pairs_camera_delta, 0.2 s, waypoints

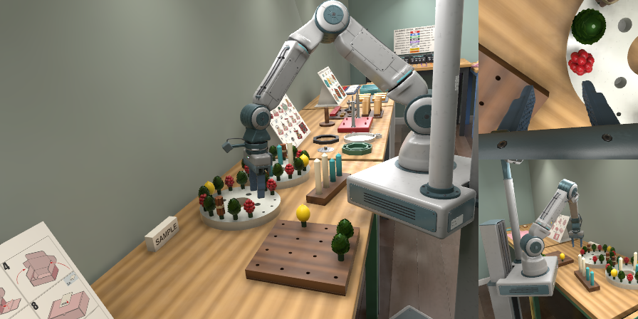R 54 93 1084, 3 96 28, -30 -26 92, 54. Base. Camera 559, -12 -94 -31

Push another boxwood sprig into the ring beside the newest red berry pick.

position x=+36 y=-1 z=-36 rotation rx=+0.2 ry=+1.4 rz=+0.3 grip=+1 | base forward=+0 left=+0 turn_left=-0.1
